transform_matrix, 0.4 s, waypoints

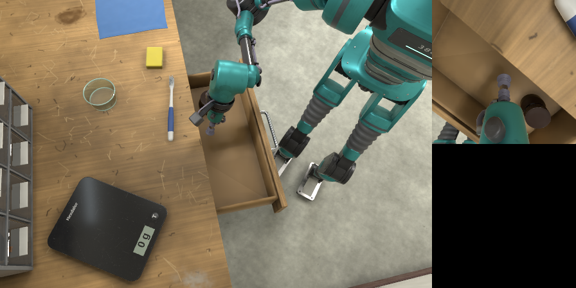R 376 -316 70, 39 4 -92, 14 -99 1, 40. Camera 676 -145 846, -33 -17 -93, -54 84 4
matrix: 0.909 0.136 0.393 0.376 0.131 -0.991 0.040 -0.316 0.395 0.015 -0.918 0.070; gripper: 0.040

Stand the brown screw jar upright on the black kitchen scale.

matrix: 0.995 0.063 0.077 0.267 0.060 -0.998 0.030 -0.379 0.079 -0.025 -0.997 0.088
